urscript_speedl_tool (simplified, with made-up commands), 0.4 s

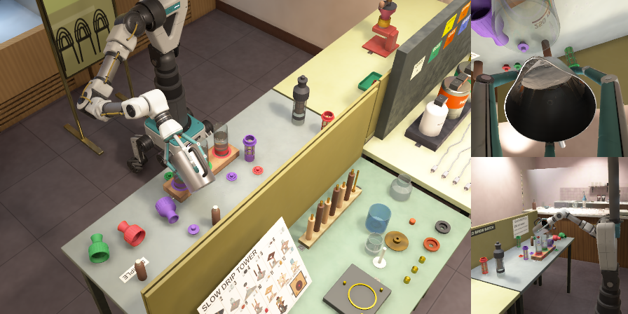R -158 1345 1184, 51 57 -64, 82 -56 15, 96, tips 0 -54 199, 48 26 199, -46 28 200. Base. Camera 1546, -1 73 68, 100 1 0

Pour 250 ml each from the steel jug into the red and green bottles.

speedl(in_tool([-0.007, 0.004, -0.003, -0.11, -0.12, -0.01]), a=5)
rq_move(137)
set_thumb([0.000, 0.000, 0.000])
set_index([0.000, 0.000, 0.000])
set_middle([0.000, 0.000, 0.000])
set_base([0.000, 0.000, 0.000])
